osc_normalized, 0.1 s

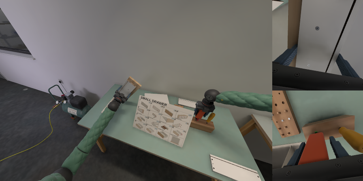R 642 -530 153, 0 0 -100, -36 -93 0, 64. L 866 97 229, 92 -40 7, 29 77 57, 100. Base. Camera 150 -5 802, 78 0 -62, 0 -100 0

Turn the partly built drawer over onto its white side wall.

[0.000, 0.000, 0.000, 0.000, 0.000, 0.000, -0.16, -0.006, 0.013, -0.013, -0.112, 0.045, 0.000, -0.63, 0.000, 0.000, 0.000]
